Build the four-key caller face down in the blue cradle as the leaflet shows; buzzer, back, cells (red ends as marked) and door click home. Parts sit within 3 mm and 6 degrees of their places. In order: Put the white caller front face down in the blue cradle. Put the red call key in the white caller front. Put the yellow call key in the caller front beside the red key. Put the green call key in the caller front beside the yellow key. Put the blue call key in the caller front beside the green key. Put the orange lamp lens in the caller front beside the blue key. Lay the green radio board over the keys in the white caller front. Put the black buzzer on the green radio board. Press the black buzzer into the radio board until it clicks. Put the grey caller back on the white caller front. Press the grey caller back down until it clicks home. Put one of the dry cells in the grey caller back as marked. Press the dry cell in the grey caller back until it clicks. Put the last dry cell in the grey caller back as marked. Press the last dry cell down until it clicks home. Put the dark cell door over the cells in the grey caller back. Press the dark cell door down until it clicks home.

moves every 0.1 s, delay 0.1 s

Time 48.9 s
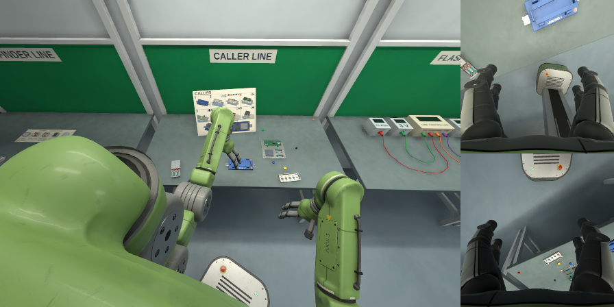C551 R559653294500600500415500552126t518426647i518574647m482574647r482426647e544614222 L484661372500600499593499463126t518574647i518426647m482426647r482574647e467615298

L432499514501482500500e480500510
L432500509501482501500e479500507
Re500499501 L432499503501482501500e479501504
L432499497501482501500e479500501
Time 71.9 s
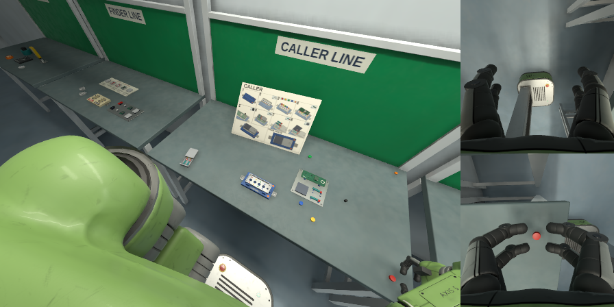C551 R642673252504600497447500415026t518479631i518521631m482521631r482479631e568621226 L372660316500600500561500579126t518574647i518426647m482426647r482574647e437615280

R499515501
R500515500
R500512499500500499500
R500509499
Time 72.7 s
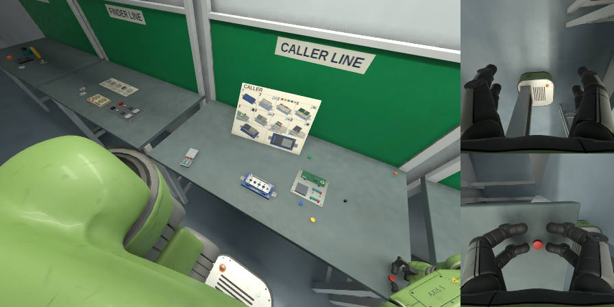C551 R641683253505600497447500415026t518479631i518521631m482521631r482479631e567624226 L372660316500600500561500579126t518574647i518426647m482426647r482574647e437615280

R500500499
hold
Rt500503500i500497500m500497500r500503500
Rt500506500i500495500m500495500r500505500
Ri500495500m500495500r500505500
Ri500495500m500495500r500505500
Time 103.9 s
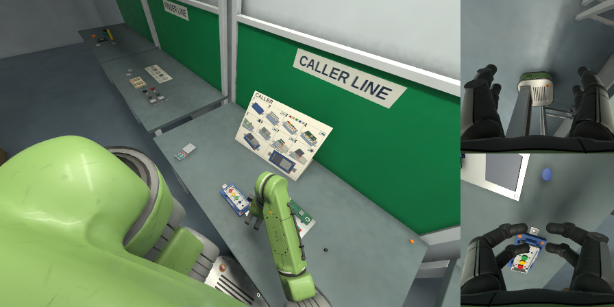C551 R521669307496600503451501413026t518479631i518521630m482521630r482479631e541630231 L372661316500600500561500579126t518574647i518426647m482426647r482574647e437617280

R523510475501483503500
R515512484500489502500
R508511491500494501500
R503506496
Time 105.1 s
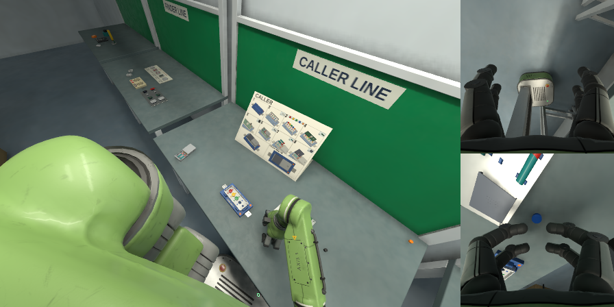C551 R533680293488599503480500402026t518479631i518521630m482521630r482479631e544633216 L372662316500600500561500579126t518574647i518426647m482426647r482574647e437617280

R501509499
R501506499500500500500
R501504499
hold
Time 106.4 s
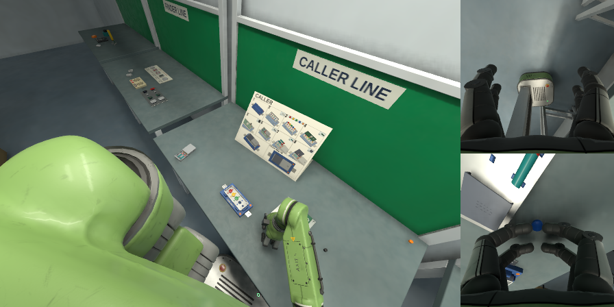C551 R533684293488599502480500402012t518486631i518514630m482513630r482487631e544635216 L372662316500600500561500579126t518574647i518426647m482426647r482574647e437617280

Rt500499500i500501500m500495500r500505500
Rm500495500r500505500
Rm500495500r500505500
Rt500503499i500496499m500498499r500502499
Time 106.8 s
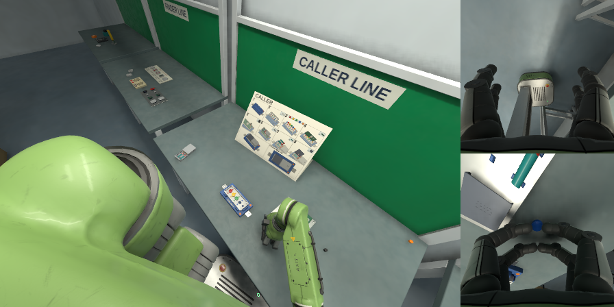C551 R533684293488599502480500402014t518486631i518515630m482507631r482493631e544635216 L372662316500600500561500579126t518574647i518426647m482426647r482574647e437617280

Rt500504499i500495499m500498498r500502498
Rt500505500i500496500m500497499r500503499
Rt500502498i500497498m500496498r500504498
R500496499t500502498
R500488499
R496477504500502500500r500504498
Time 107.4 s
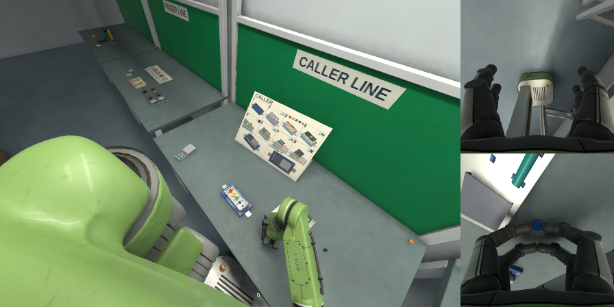C551 R533684293488599502480500402012t518487631i518514631m482506631r482494631e544635216 L372662316500600500561500579126t518574647i518426647m482426647r482574647e437617280

R490469512500507500500
R480470523500513500500
R472478532500519500500
R467488538500522501500
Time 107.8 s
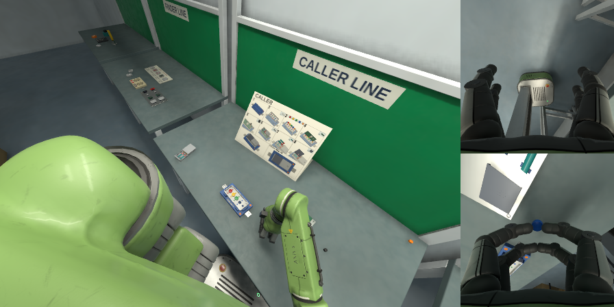C551 R529673298489599504471500404012t518487631i518514630m482506630r482494631e543632222 L372662316500600500561500579126t518574647i518426647m482426647r482574647e437617281

R466495540500523501500
R465499539500523501500
R466502538501523500500
R469506534501521500500
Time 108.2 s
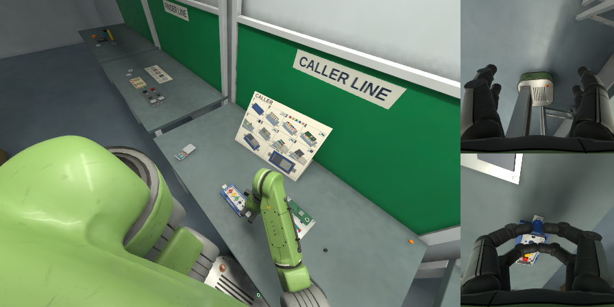C551 R515670314490599506442499419012t518487631i518514630m482506630r482494631e538632239 L372662316500600500561500579126t518574647i518426647m482426647r482574647e437617280

R475511528501518501500
R483514519501513501500
R492514509501507501500
R498510502501503501500
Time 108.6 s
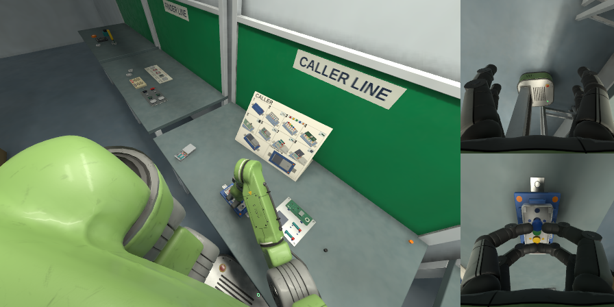C551 R504674327493599508423500436012t518487631i518514630m482506630r482494631e532631250 L372663316500600500561500579126t518574647i518426647m482426647r482574647e438617280

R500505499
hold
R501500499501500500500
hold
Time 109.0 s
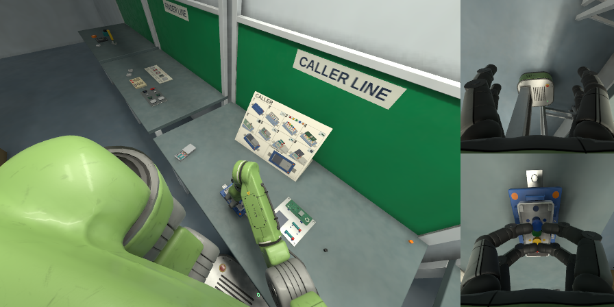C551 R503677328492599509421499438012t518487631i518514630m482506630r482494631e532632251 L372662316500600500561500579126t518574647i518426647m482426647r482574647e438617280

hold
R501501499
R501503500500500499500
R501504500
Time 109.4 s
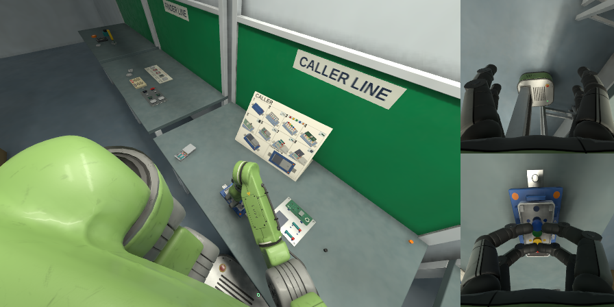C551 R503677328492599510421500438012t518487631i518514630m482506630r482494631e532632250 L372662316500600500561500579126t518574647i518426647m482426647r482574647e438617280

R500504499
R501504498
R501503499
hold
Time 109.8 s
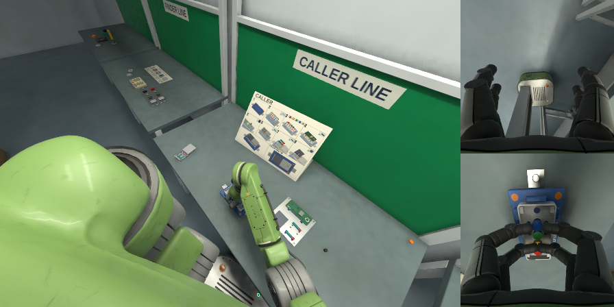C551 R503679328493599510421501438012t518487631i518514630m482506630r482494631e532633250 L372662316500600500561500579126t518574647i518426647m482426647r482574647e438617280

R500500499
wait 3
Rt500501499i500498499m500498499r500502499
Rt500500501i500499500m500499500r500501500
Rt500499500i500501500m500501500r500499500
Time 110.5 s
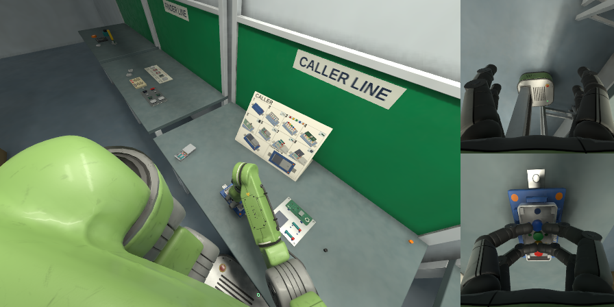C551 R503680328493599510421501438012t518487631i518514630m482506631r482494631e532633250 L372662316500600500561500579126t518574647i518426647m482426647r482574647e438617280

Rt500498500i500502500m500502500r500498500
Rt500497500i500503500m500503500r500497500
Rt500496500i500504500
Ri500505501m500502500r500498500
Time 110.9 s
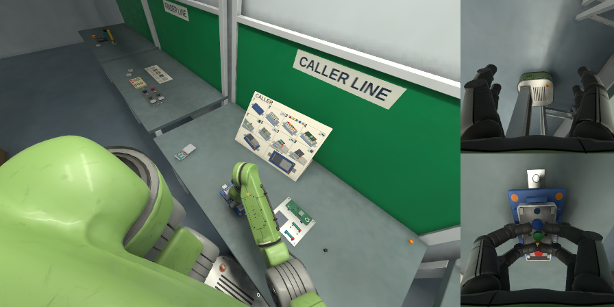C551 R503680328493599510421501438014t518485630i518515630m482508631r482492631e532633250 L372662316500600500561500579126t518574647i518426647m482426647r482574647e438617280

Rt500497501
Rt500497501i500504501
hold
R500498499i500503501
R500492499i500503501
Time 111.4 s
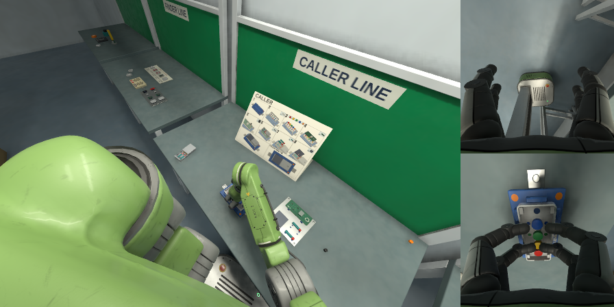C551 R503679328493599510421501438021t518482630i518519630m482510631r482490631e532633250 L372662316500600500561500579126t518574647i518426647m482426647r482574647e438617280

R501485499i500501501
R501480499t500503500i500498500m500505500r500495500
R500481499t500504500i500496500
R500484499i500495500
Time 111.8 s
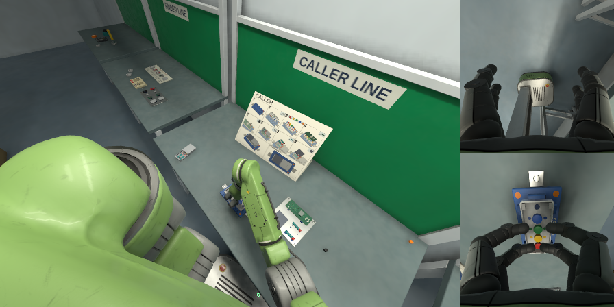C551 R503673328493599510421501438022t518482631i518520631m482512631r482488631e532631251 L372662316500600500561500579126t518574647i518426647m482426647r482574647e438617280

R500489499i500496500
hold
hold
hold
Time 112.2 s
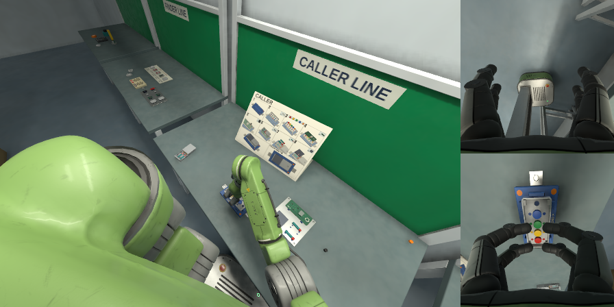C551 R503670328493599510421501438015t518485631i518515631m482515631r482485631e532630252 L372662316500600500561500579126t518574647i518426647m482426647r482574647e438617280

R510499497500502500500t500497500i500503500m500504500r500497500
R520499494500504500500
R533499490500507500500
R544500487500510500500
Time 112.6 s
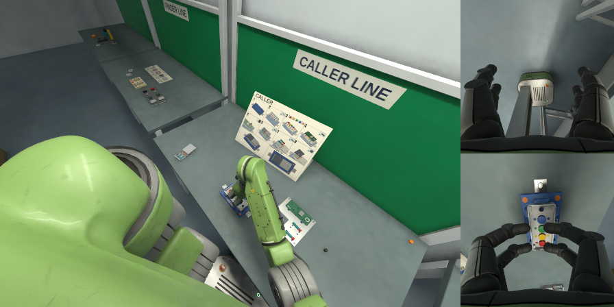C551 R509670326494599510419501441020t518482631i518518631m482518631r482483631e533630250 L372663316500600500561500579126t518574647i518426647m482426647r482574647e438617280

R551500484499512500500
R554500484499513499500
R554500484499513499500
R554500484500513499500
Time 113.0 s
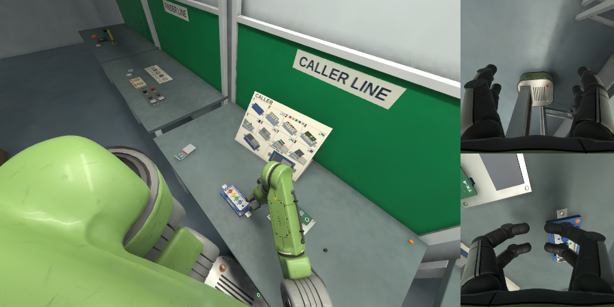C551 R527670321495599510411500454021t518482631i518518631m482519631r482482631e540633243 L372662316500600500561500579126t518574647i518426647m482426647r482574647e437617280

R554499484500513499500
R555500484499513499500
R555500485499513500500
R555500485499513500500
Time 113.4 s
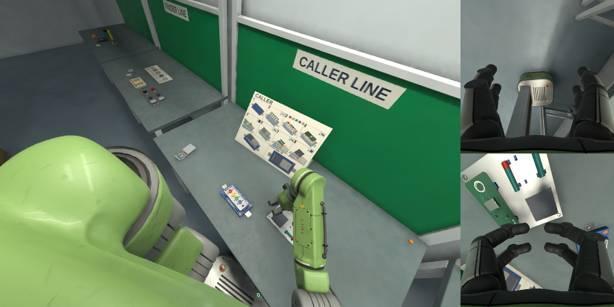C551 R552670314497599510404500474021t518482631i518518631m482519631r482482631e545634236 L372662316500600500561500579126t518574647i518426647m482426647r482574647e437617280

R555500484499513499500
R555500484499513499500
R555499484499513499500
R555499484499513499500
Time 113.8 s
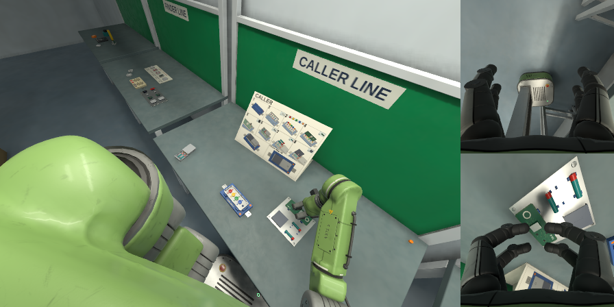C551 R574670308498600510400499492021t518482631i518518631m482519631r482482631e549634234 L372662316500600500561500579126t518574647i518426647m482426647r482574647e437617280

R555500484500513499500
R554500484500513499500
R554499485499513499500
R555500485499513499500
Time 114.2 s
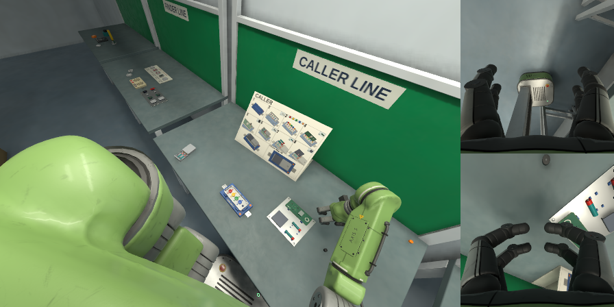C551 R594670303500600510400499508021t518482631i518518631m482519631r482482631e555633235 L372662316500600500561500579126t518574647i518426647m482426647r482574647e437617280

R555500484499513499500
R554499484499513499500
R554499484500514499500
R555499484500514499500
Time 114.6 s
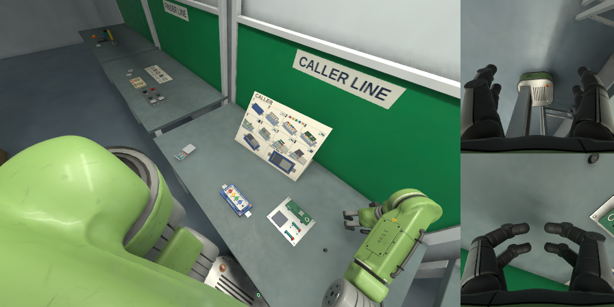C551 R620670296502600508404500529021t518482631i518518631m482519631r482482631e565631238 L372662316500600500561500579126t518574647i518426647m482426647r482574647e437617280

R554500484500513500500
R554499485500513500500
R554500484499513499500
R554500484499513499500
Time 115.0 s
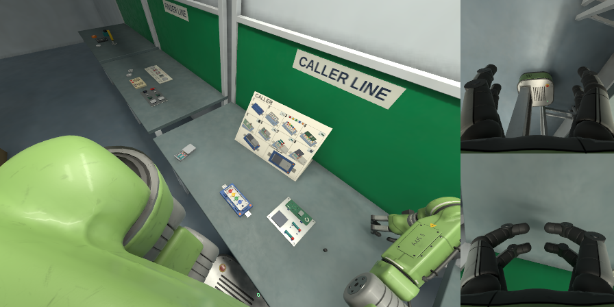C551 R642670289503600507412499547021t518482631i518518631m482519631r482482631e578627241 L372662316500600500561500579126t518574647i518426647m482426647r482574647e437617280

R553501485500513499500
R552503485500512499500
R547507487500510499500
R538510489500508499500
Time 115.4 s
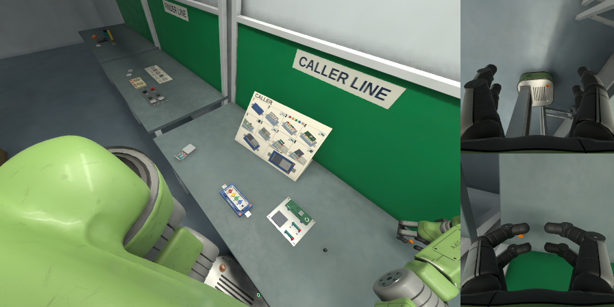C551 R664671283504600505421500562021t518482631i518518631m482519631r482482631e593620243 L371662316500600500561500579126t518574647i518426647m482426647r482574647e437617280

R524512494
R512512497500502499500
R503508499
hold
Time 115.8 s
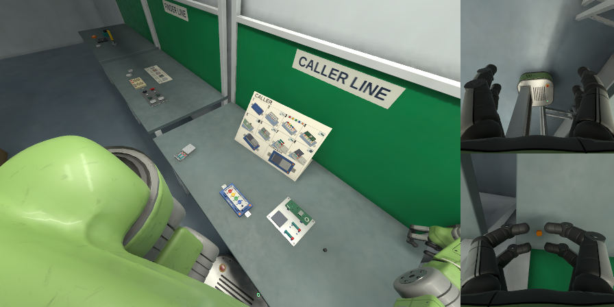C551 R673676280504600505425500566021t518482631i518518631m482519631r482482631e601615244 L371662316500600500561500579126t518574647i518426647m482426647r482574647e436617280

hold
hold
hold
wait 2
R499499500
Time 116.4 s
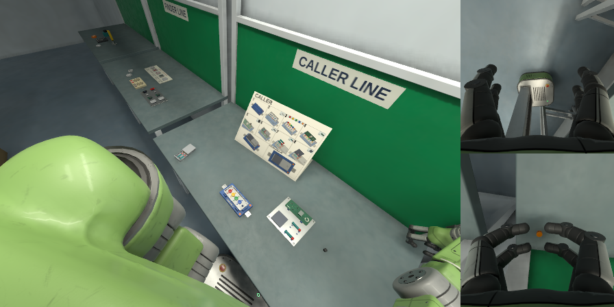C551 R673677280504600505425500566021t518482631i518518631m482519631r482482631e601615244 L371662316500600500561500579126t518574647i518426647m482426647r482574647e437617280

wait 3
R499505501
R498511502
R498515502
R499515501
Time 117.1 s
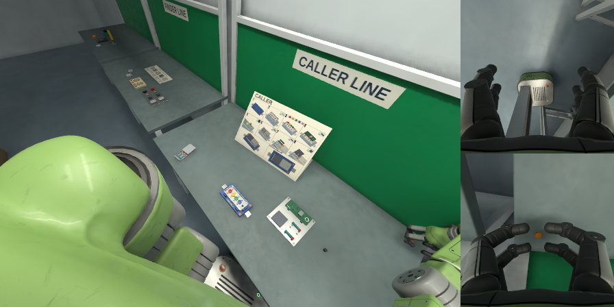C551 R673679281504600505425500566021t518482631i518518631m482519631r482482631e601615244 L371662316500600500561500579126t518574647i518426647m482426647r482574647e437617280

R499512500
R499509500
R500505499
R500503499
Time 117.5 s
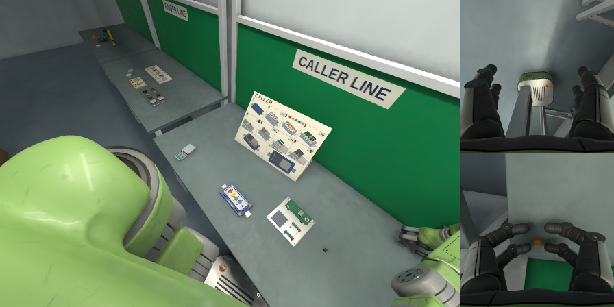C551 R673684282504600505425500566021t518482631i518518631m482519631r482482631e601616245 L371662316500600500561500579126t518574647i518426647m482426647r482574647e437617280

hold
hold
hold
Rt500507500i500495500m500494500r500506500
Rr500506500
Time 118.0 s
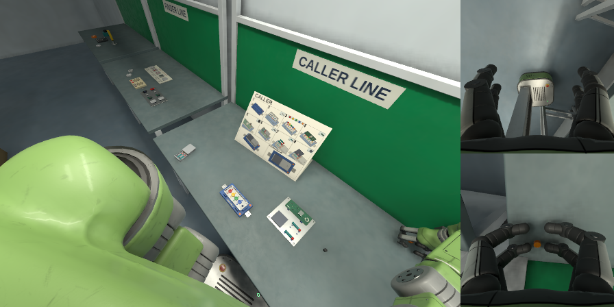C551 R673685282504600505425500566020t518482631i518518631m482519631r482482631e601616245 L371662316500600500561500579126t518574647i518426647m482426647r482574647e437617280

Ri500495499r500506499
Rt500503499i500495499m500494499r500506499
Rt500503499i500495500m500494499r500506499
Rt500503500i500495501m500495500r500505500
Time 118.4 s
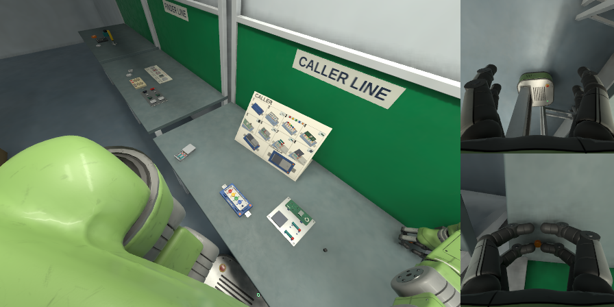C551 R673685282505600505425500566007t518489631i518512630m482512631r482489631e601616245 L371662316500600500561500579126t518574647i518426647m482426647r482574647e437617280

R499500499t500503500i500495500m500500499r500501499
Rt500504500i500495500m500500499
R499496499t500504500i500496500
R499486500t500500499i500498499m500496498r500504498
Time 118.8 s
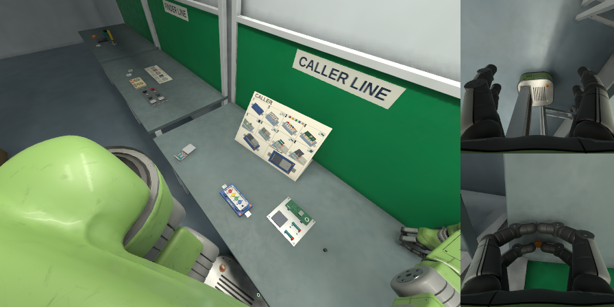C551 R673685281504600505425500566000t518493631i518507631m482512631r482489631e601616245 L371662316500600500561500579126t518574647i518426647m482426647r482574647e437617280

R493475501501498500500i500497498m500495498r500505498
R480468503500496500500t500500498
R466470506500493500500i500498498
R455477509500489500500
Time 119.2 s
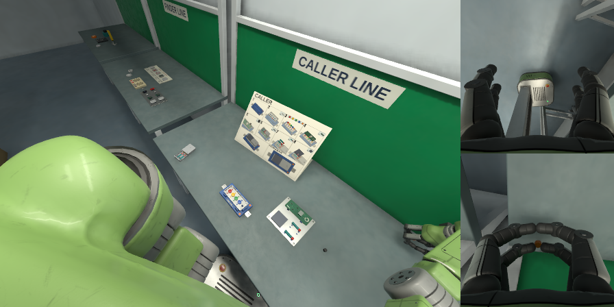C551 R668675283505600506423500563000t518492630i518506630m482512631r482490631e597618244 L371662316500600500561500579126t518574647i518426647m482426647r482574647e436617280

R448486510500487501500
R445493511499486501500
R444497511499486501500
R445499511500486501500
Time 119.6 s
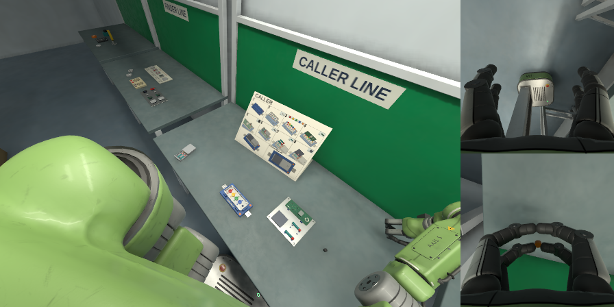C551 R647670287504600506412501548000t518492630i518506630m482512631r482490631e584625242 L372662316500600500561500579126t518574647i518426647m482426647r482574647e437617280

R445500511500486501500
R445501511500486501500
R444501511500486501500
R444500511500486501500
